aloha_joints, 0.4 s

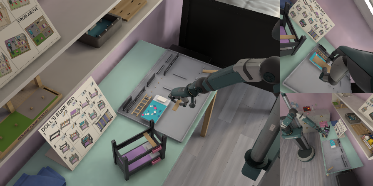R joints -84 41 100 2 -8, 111 615 252, 8 0 -100, -1 100 0, 9, tips 17 30 107, 18 63 108, 6 45 63. Torso joints 757. Base. Camera -848 189 1508, 54 38 -75, 56 -83 -1
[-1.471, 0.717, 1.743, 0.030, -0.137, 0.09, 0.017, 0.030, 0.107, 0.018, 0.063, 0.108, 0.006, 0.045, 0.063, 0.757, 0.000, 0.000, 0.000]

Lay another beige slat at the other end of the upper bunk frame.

[-1.472, 0.717, 1.743, 0.029, -0.135, 0.00, 0.016, 0.034, 0.104, 0.019, 0.055, 0.104, 0.006, 0.045, 0.063, 0.757, 0.069, 0.005, 0.160]
